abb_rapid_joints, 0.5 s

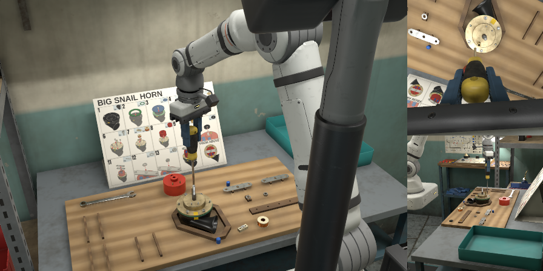R joints -13 20 100 0 61 -13, 555 112 1120, -2 0 -100, -44 90 1, 31. Torso joints 565. Base. Camera -400 420 1704, 82 -29 -50, -34 -94 -1
MoveAbsJ [-12.7,20.3,100.0,0.0,60.9,-13.4], vmax, fine, tool0;
g_MoveTo 31.4;
Set_torso [565.4];
Set_base [0.0,0.0,0.0];

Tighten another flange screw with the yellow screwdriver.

MoveAbsJ [-14.5,20.6,99.4,-0.9,60.5,-74.0], vmax, fine, tool0;
g_MoveTo 21.6;
